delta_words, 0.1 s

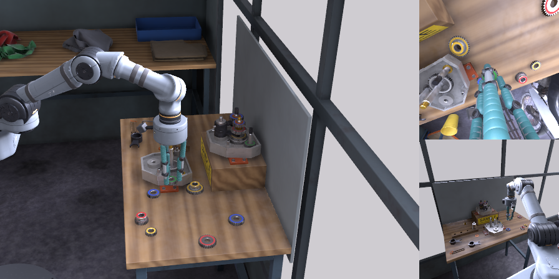R -99 925 1394, 0 100 0, 48 0 -88, 34. Base. Camera 1020, 1 49 87, 100 -2 0

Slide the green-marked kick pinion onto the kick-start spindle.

R right 6 up 14 away 28 cw 10 close 8 B500500500
